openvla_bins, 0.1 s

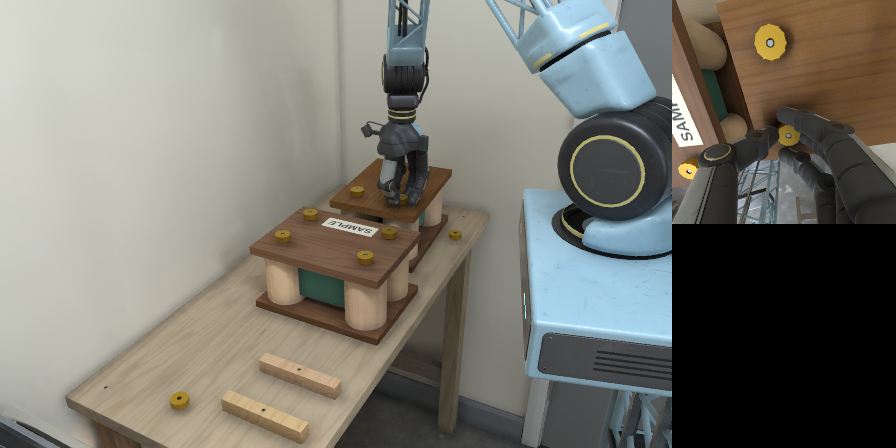R 146 -66 1361, 3 89 45, 64 -37 68, 24, tips 0 -19 174, 30 0 175, 0 29 178, -30 4 175. Base. Camera 754, -3 -88 -47

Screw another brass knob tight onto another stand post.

128 128 128 130 141 134 15 128 128 128 128 128 128 128 126 128 128 127 128 128 128 128
